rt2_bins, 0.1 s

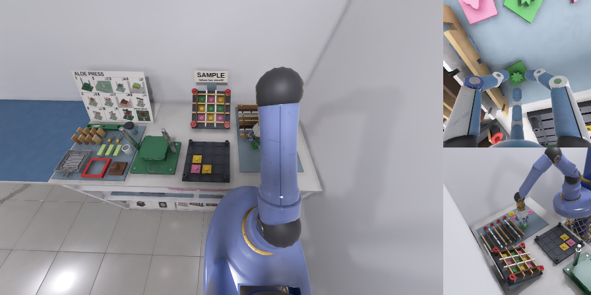R 498 -41 49, 0 -1 -100, -67 74 -1, 33, tips 0 -25 147, 21 12 146, -21 12 147. Base. Head 1 57. Camera 10 153 734, 54 1 -84, 2 -100 0

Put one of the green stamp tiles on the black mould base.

0 128 128 125 128 128 128 195 128 128 128 128 128 128 128 128 128 128 128 128 128 128
